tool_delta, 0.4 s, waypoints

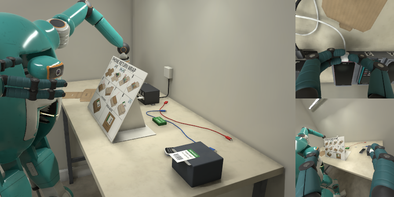R -236 136 549, 54 9 84, 80 27 -54, 126, tips 0 -75 146, 12 74 147, -12 74 147. L -122 455 1546, 6 100 6, -40 -3 92, 10, tips 0 16 130, 12 -7 130, -12 -15 131. Base. Camera 497, 0 32 95, 100 -1 0

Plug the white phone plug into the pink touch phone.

R500500500 L500500500500500500512t500504500i500488500m500496499 B500500500
